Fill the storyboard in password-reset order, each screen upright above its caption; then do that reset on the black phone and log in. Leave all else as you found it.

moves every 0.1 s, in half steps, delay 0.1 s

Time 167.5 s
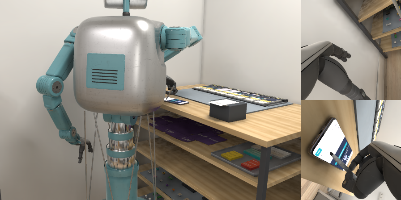C513 R528581624506562422597516521000t518536607i519555608m507544565e557504641 L411670621505599513467514407096t515512623i521394624m504394625e386561567

R498496546
R498508538
R499516516
R500504502e494496502
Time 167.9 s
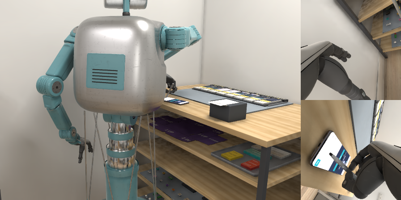C513 R528581630506562422597516520000t518536607i519555608m507544565e555505642 L411670621505599513467514407096t515512623i521394624m504394625e386561567

R500490498
R500488500
R500494500
hold
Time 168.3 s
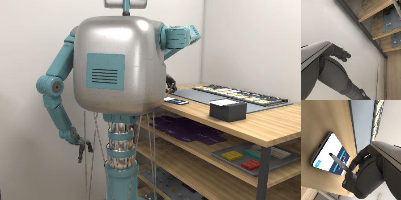C513 R528580630506562422597516521000t518536607i519555608m507544565e555503642 L411670621505599513467514407096t515512623i521394624m504394625e386561567

hold
hold
R528500499
R550502498
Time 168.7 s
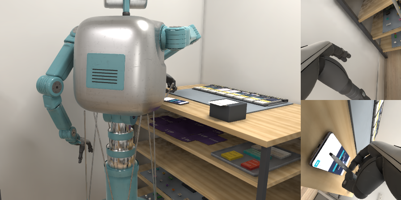C513 R530579630507562422597516521000t518536607i519555608m507544565e556502641 L410670621505599513467514407096t515512623i521394624m504394625e386561567

R542510496
R516516499
R500504500
R498488500
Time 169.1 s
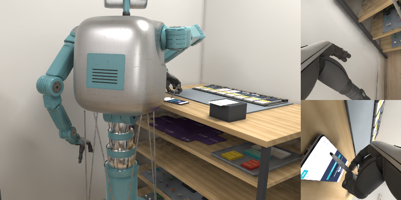C513 R535581630506562422597516520000t518536607i519555608m507544565e560503639 L410670621505599513467514407096t515512623i521394624m504394625e386561567

R494486496
R490496492
R492510492
R496516496
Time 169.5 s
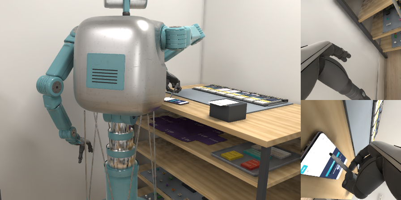C513 R534580629506562422597516521000t518536607i519555608m507544565e560502639 L410670621505599513467514407096t515512623i521394624m504394625e386561567

R500504500
R500488498
R505486478
R510494456
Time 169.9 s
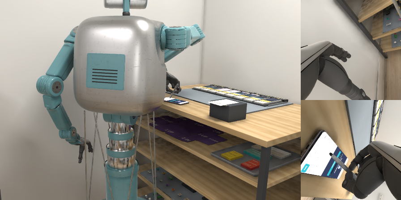C513 R534580627506562422597516521000t518536607i519555608m507544565e560502639 L410670621505599513467514407096t515512623i521394624m504394625e386561567

R512500444
R512500448
R507500468
R502500488
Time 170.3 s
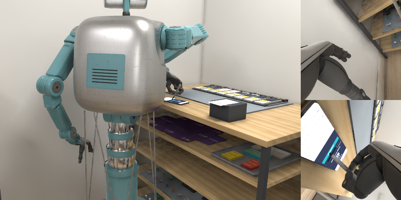C513 R536580617506563422597516521000t518536607i519555608m507544565e565501637 L411670621505599513467514407096t515512623i521394624m504394625e386561567

hold
hold
R500508500
R500516500
R500506500
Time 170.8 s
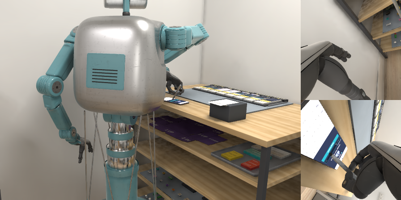C513 R536581617506562422597516520000t518536607i519555608m507544565e564503637 L411670621505599513467514407096t515512623i521394624m504394625e386561567

R500490500
R500486500
hold
hold
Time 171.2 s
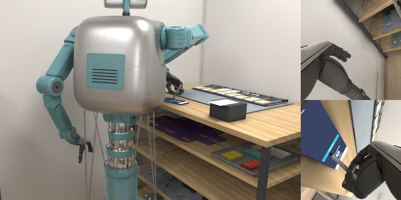C513 R536580617506562422597516521000t518536607i519555608m507544565e565502637 L411670621505599513467514407096t515512623i521394624m504394625e386561567

hold
R500510502
R500516502
R500504500
R500488500
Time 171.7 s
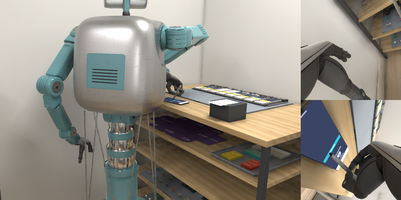C513 R536581617506562422597516520000t518536607i519555608m507544565e564503637 L411670621505599513467514407096t515512623i521394624m504394625e386561567

R500488500
hold
hold
R520500497
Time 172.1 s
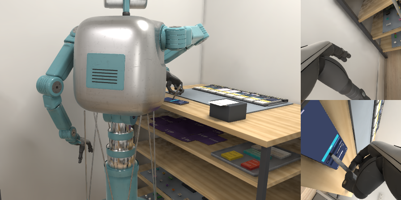C513 R536580617506562422597516521000t518536607i519555608m507544565e565502637 L411670621505599513467514407096t515512623i521394624m504394625e386561567

R536500493
R530508493
R512514496
R502504500
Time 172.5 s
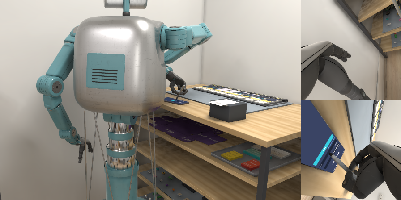C513 R541581616506562422597516520000t518536607i519555608m507544565e569502635 L411670621505599513467514407096t515512623i521394624m504394625e386561567

R494490502
R470488511e471490517
R441494520e449502530
R425498525
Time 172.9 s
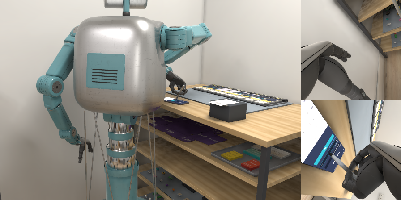C513 R537580618506562422597516521000t518536607i519555608m507544565e563501638 L411670621505599513467514407096t515512623i521394624m504394625e386561567

R429500523
R455500514
R482500505
hold
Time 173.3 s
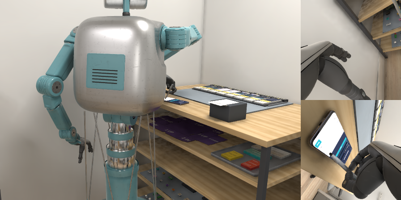C513 R525579621507562422597516521000t518536607i519555608m507544565e555503642 L410670621505599513467514407096t515512623i521394624m504394625e386561567

hold
R502510500
R502516500
R500506500
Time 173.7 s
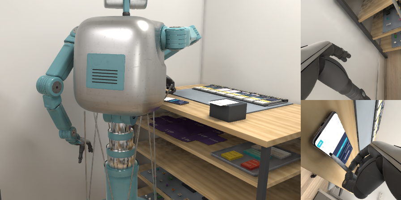C513 R526581621506562422597516521000t518536607i519555608m507544565e555504642 L411670621505599513467514407096t515512623i521394624m504394625e386561567

R498490502
R496486510
R493496516
R495508514
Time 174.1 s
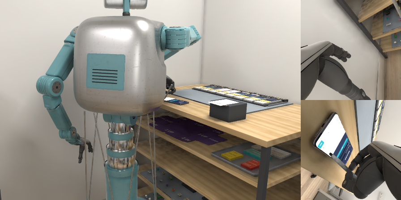C513 R525580623506562422597516520000t518536607i519555608m507544565e554504642 L411670621505599513467514407096t515512623i521394624m504394625e386561567

R498514506
R500504502
R504490500
R520488505
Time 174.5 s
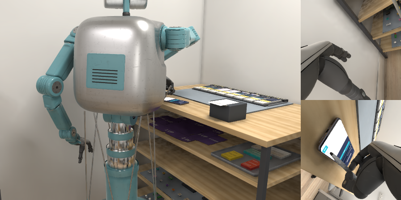C513 R524581624506562422597516521000t518536607i519555608m507544565e554504642 L411670621505599513467514407096t515512623i521394624m504394625e386561567

R534496507
R528508505
R512514502
R502504500
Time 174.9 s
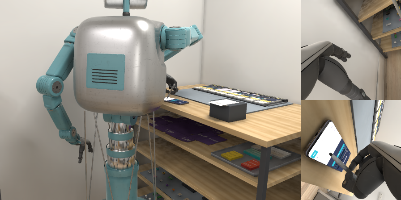C513 R530581625506562422597516520000t518536607i519555608m507544565e558504641 L411670621505599513467514407096t515512623i521394624m504394625e386561567

R496490502
R478488507
R461496512
R470508511
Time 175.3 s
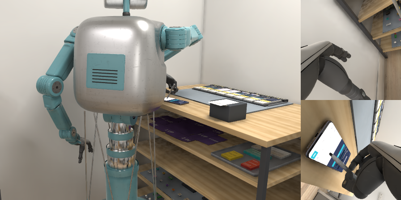C513 R527580626506562422597516521000t518536607i519555608m507544565e554504642 L411670621505599513467514407096t515512623i521394624m504394625e386561567

R488514506
R500504500
R504490500
R520488499
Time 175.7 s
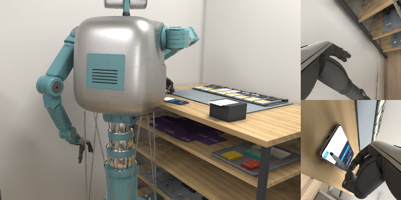C513 R524581627506562422597516521000t518536607i519555608m507544565e553504642 L411670621505599513467514407096t515512623i521394624m504394625e386561567

R540494500
R554498498
R552502500
R532510499
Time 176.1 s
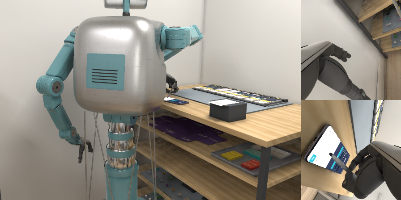C513 R533580627506562422597516520000t518536607i519555608m507544565e561502639 L411670621505599513467514407096t515512623i521394624m504394625e386561567

R512514500
R500504500
R498490502
R494488508
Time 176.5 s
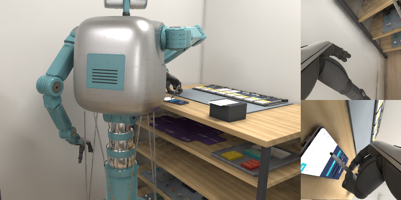C513 R535581627506562422597516520000t518536607i519555608m507544565e562503639 L411670621505599513467514407096t515512623i521394624m504394625e386561567

R488496512
R490508510
R496514504
R500504500
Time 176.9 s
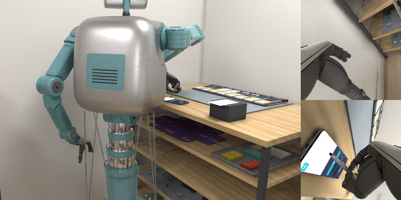C513 R533581629506562422597516521000t518536607i519555608m507544565e560504640 L410670621505599513467514407096t515512623i521394624m504394625e386561567

R496490498e494486502
R479488481
R463496467
R471508473
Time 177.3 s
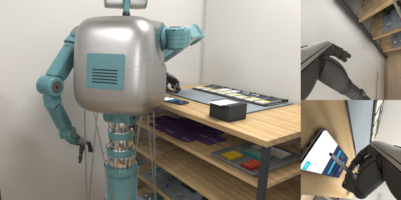C513 R531580626506562422597516521000t518536607i519555608m507544565e557502640 L411670621505599513467514407096t515512623i521394624m504394625e386561567

R488514490
R500504500
R502490506
R501486528
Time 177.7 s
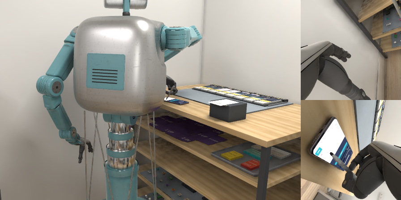C513 R528581624506562422597516521000t518536607i519555608m507544565e557503641 L411670621505599513467514407096t515512623i521394624m504394625e386561567

R498496546
R499508536
R499516514
R502504502
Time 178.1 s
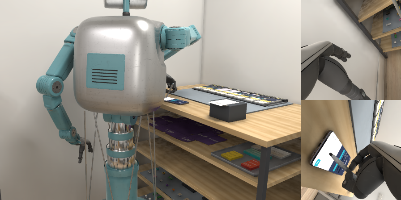C513 R528581631506562422597516520000t518536607i519555608m507544565e555504642 L410670621505599513467514407096t515512623i521394624m504394625e386561567

R500490500
R500486500
hold
hold
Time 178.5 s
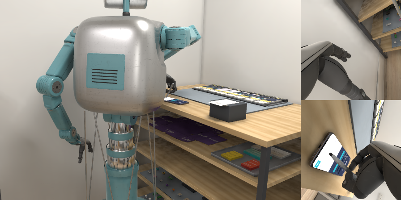C513 R528580631506562422597516521000t518536607i519555608m507544565e555503641 L411670621505599513467514407096t515512623i521394624m504394625e386561567

hold
R526500497
R548502496
R542510498
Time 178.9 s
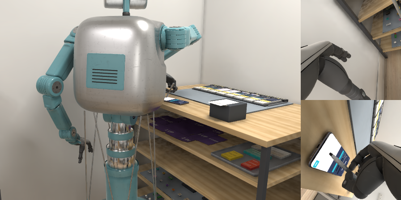C513 R531580630506562422597516520000t518536607i519555608m507544565e559502640 L410670621505599513467514407096t515512623i521394624m504394625e386561567

R516514499
R500504500
R498490500
R496488496
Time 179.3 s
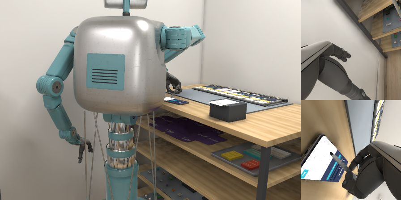C513 R535581630506562422597516520000t518536607i519555608m507544565e560502639 L410670621505599513467514407096t515512623i521394624m504394625e386561567

R492496492
R492508494
R494514496
R498504500
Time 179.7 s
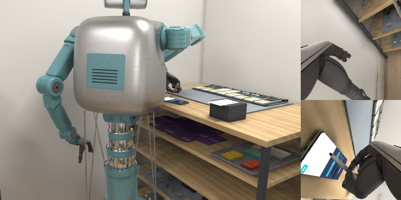C513 R534581629506562422597516521000t518536607i519555608m507544565e560503640 L410670621505599513467514407096t515512623i521394624m504394625e386561567

R500490496
R505488478
R510494456
R512498446
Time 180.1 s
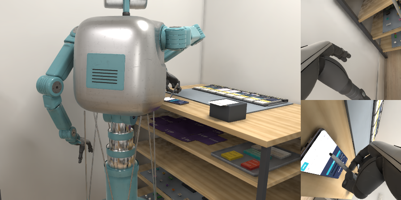C513 R534580626506562422597516521000t518536607i519555608m507544565e562502638 L410670621505599513467514407096t515512623i521394624m504394625e386561567

R512500448
R507500466
hold
hold
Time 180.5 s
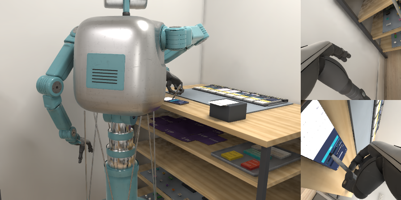C513 R536580617506562422597516521000t518536607i519555608m507544565e565502637 L411670621505599513467514407096t515512623i521394624m504394625e386561567

hold
R500510500
R500516500
R500504500
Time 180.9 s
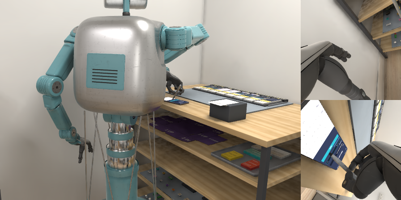C513 R536581617506562422597516520000t518536607i519555608m507544565e565503637 L411670621505599513467514407096t515512623i521394624m504394625e386561567

R500488500
R500488500
hold
hold
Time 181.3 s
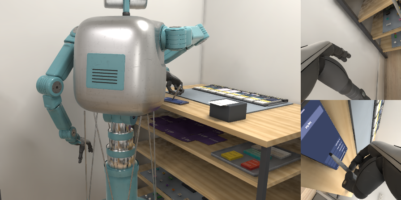C513 R536580617506562422597516521000t518536607i519555608m507544565e565502637 L411670621505599513467514407096t515512623i521394624m504394625e386561567

R500480508
R501464520
R504464542502496502500e496466498
R508478562504490504500
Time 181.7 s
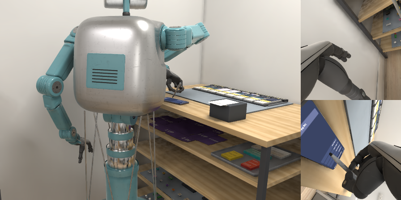C513 R536575620506563422597516521000t518536607i519555608m507544565e565498636 L411670621505599513467514407096t515512623i521394624m504394625e386561567

R507488568508480510500
R507496564509472514500
R508498560511468516500
R506500558511468516500
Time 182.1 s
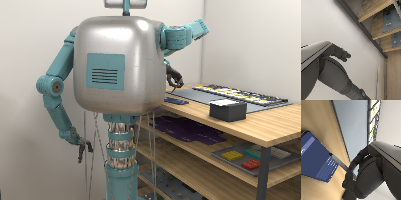C513 R538573634513567427591522536000t518536607i519555608m507544565e565494636 L411670621505599513467514407096t515512623i521394624m504394625e386561567

R506500558513468517500
R506502558513468517500
R506502556513468517500
R506502556511468516500
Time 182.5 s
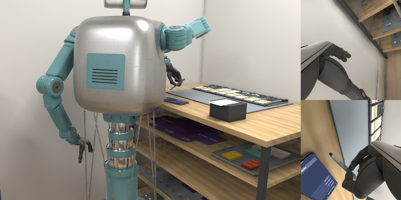C513 R540573647520575437577528558000t518536607i519555608m507544565e567492634 L411670621505599513467514407096t515512623i521394624m504394625e386561567

R506502558511468516500e514490489
R508504558513468517500e517490487
R508504556513468517500
R508504556513468517500
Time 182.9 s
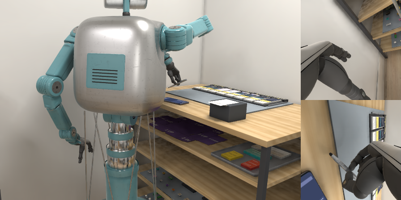C513 R541574659524583449557530576000t518536607i519555608m507544565e571491631 L411670621505599513467514407096t515512623i521394624m504394625e386561567

R508504556513468517500
R508506556511468516500
R508506556511468516500
R510506558513468517500
